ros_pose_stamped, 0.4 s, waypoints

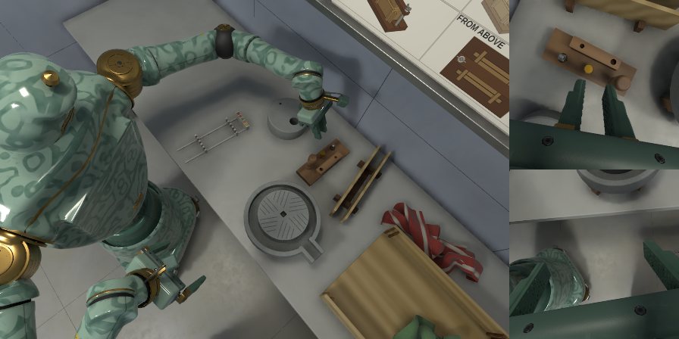R 404 -134 244, 21 50 -84, 92 -40 0, 110. L 639 361 170, 40 -13 -91, -31 -95 0, 22. Base. Camera 577 -161 982, -11 38 -92, 95 31 2
right_pose: {position: {x: 0.4043, y: -0.1337, z: 0.2437}, orientation: {x: -0.802, y: -0.526, z: -0.235, w: 0.157}}
right_gripper: {position: 0.1100}
left_pose: {position: {x: 0.6390, y: 0.3610, z: 0.1704}, orientation: {x: 0.965, y: -0.154, z: 0.210, w: 0.034}}
left_gripper: {position: 0.0216}
base: {forward: 0.0000, left: 0.0000, turn_left: 0.000}

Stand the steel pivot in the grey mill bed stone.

right_pose: {position: {x: 0.4032, y: -0.1343, z: 0.2439}, orientation: {x: -0.802, y: -0.526, z: -0.236, w: 0.157}}
left_pose: {position: {x: 0.6381, y: 0.3606, z: 0.1712}, orientation: {x: 0.965, y: -0.154, z: 0.211, w: 0.034}}
base: {forward: 0.0107, left: 0.0225, turn_left: -0.033}
